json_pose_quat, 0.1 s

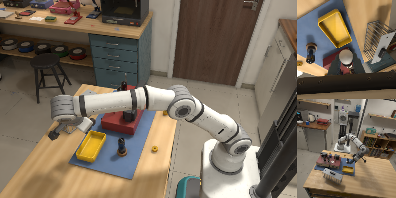R 672 175 1032, 6 -50 -86, 91 -33 25, 28. Base. Camera 315 731 1698, 14 -75 -65, -98 -21 2
{"arm": {"position": [0.672, 0.175, 1.032], "rotation": [0.234, 0.807, 0.528, -0.118], "gripper": 0.028}, "base": [0.000, 0.000, 0.000]}

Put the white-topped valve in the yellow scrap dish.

{"arm": {"position": [0.673, 0.179, 1.005], "rotation": [0.253, 0.758, 0.575, -0.175], "gripper": 0.016}}
